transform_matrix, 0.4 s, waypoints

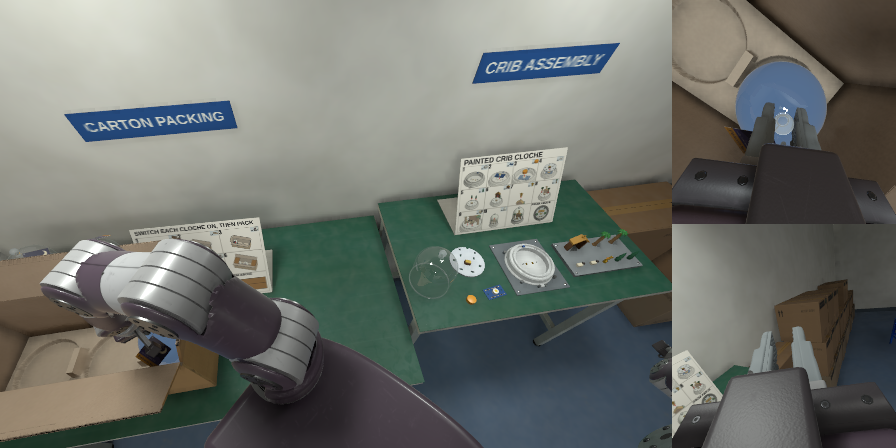R 640 -466 505, 93 -32 17, -33 -94 0, 20. L -55 621 227, 9 29 -95, 95 -32 -1, 22. Base. Head 35 52. Camera 2 44 1050, 50 35 -79, 57 -82 0
right matrix: -0.163 -0.331 0.929 0.640 0.062 -0.944 -0.325 -0.466 0.985 0.005 0.175 0.505; gripper: 0.020
left matrix: 0.310 0.946 0.093 -0.055 0.901 -0.323 0.289 0.621 0.303 -0.006 -0.953 0.227; gripper: 0.022
base: 0.000 0.000 0.000
head: 0.609 0.909

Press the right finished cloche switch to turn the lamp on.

right matrix: -0.161 -0.329 0.931 0.639 0.064 -0.944 -0.322 -0.466 0.985 0.008 0.173 0.506
left matrix: 0.302 0.949 0.093 -0.055 0.904 -0.316 0.289 0.621 0.304 -0.004 -0.953 0.227; gripper: 0.050
head: 0.607 0.909
